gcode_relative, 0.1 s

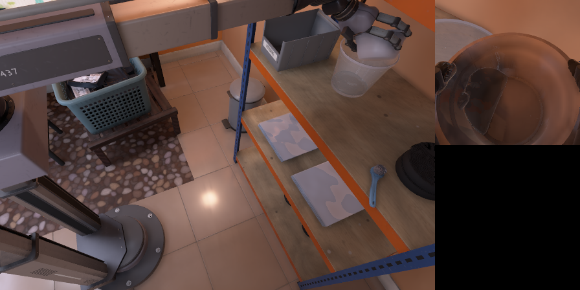R 1067 -88 190, 74 -38 -55, 5 -79 61, 111, tips 19 -64 146, 18 63 147, -18 56 146, -18 -55 147. Camera 398 -491 601, 21 51 -83, 92 -38 0

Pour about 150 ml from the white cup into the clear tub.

G91 G1 X-0.9 Y-1.7 Z0.9 A3.1 B-1.8 C-0.1 S96.6
